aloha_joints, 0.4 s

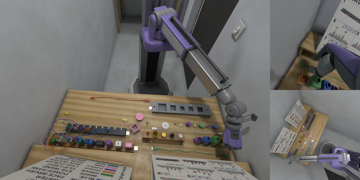R joints -17 85 243 -14 -47 44, 866 238 132, 8 23 -97, 96 -28 1, 6, tips 15 30 122, 16 65 123, 6 37 87, -8 31 78, -18 32 70. Torso joints 692. Base. Camera 961 -273 891, -55 4 -83, 9 100 -2
[-0.294, 1.475, 0.243, -0.241, -0.812, 0.763, 0.07, 0.015, 0.030, 0.122, 0.016, 0.065, 0.123, 0.006, 0.037, 0.087, -0.008, 0.031, 0.078, -0.018, 0.032, 0.070, 0.692, 0.000, 0.000, 0.000]

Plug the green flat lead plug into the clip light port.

[-0.304, 1.412, 0.279, -0.267, -0.750, 0.802, 0.07, 0.015, 0.030, 0.122, 0.015, 0.065, 0.123, 0.006, 0.036, 0.086, -0.008, 0.031, 0.078, -0.018, 0.033, 0.071, 0.692, 0.000, 0.000, 0.000]
